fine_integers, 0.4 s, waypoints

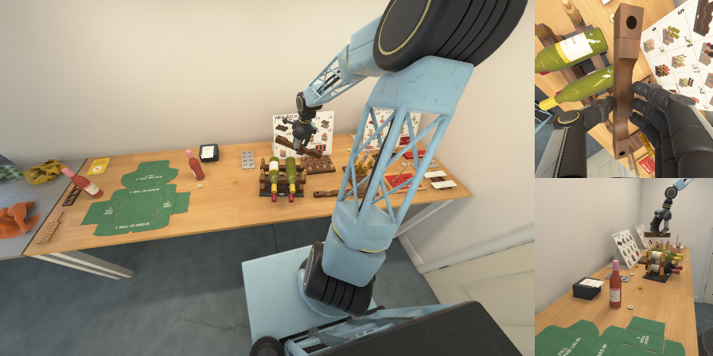R 681 -145 296, 21 -6 -98, 75 -63 20, 24, tips 0 -24 176, 30 21 178, 0 23 178, -30 21 178. Base. Camera 14 185 921, 61 -14 -78, -23 -97 0
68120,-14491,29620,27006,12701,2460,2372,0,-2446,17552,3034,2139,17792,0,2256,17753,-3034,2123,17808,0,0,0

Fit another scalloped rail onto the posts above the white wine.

72060,-7658,28899,22854,17538,2794,867,0,-40,16549,3034,763,17296,0,1057,17354,-3034,727,17312,0,0,0
